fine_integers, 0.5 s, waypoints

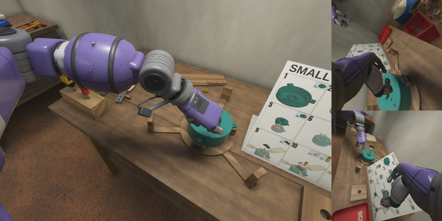R 463 -332 322, 0 0 -100, 61 79 0, 16, tips 17 25 106, 17 69 108, 6 44 74, -10 40 66. L 455 99 122, 40 -3 -91, 0 100 -3, 9, tips 17 -30 106, 18 -64 108, 7 -43 74, -10 -40 66. Base. Head 32 47. Camera 161 43 491, 58 36 -73, 53 -85 0
46258,-33177,32153,10115,29712,38,1578,1671,2532,10615,1728,6871,10795,632,4350,7405,-986,4047,6601,45528,9865,12241,-67,27264,-374,909,1747,-2964,10603,1762,-6434,10754,655,-4312,7396,-992,-4033,6571,0,0,0,5636,8194

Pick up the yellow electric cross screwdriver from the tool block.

46277,-33180,32165,10118,29714,47,1606,1664,2529,10608,1732,6861,10789,634,4309,7360,-985,4047,6611,45131,9766,13695,-49,31405,-3,923,1747,-2918,10606,1759,-6424,10745,653,-4321,7415,-991,-4037,6561,17,12,-1,5634,8194
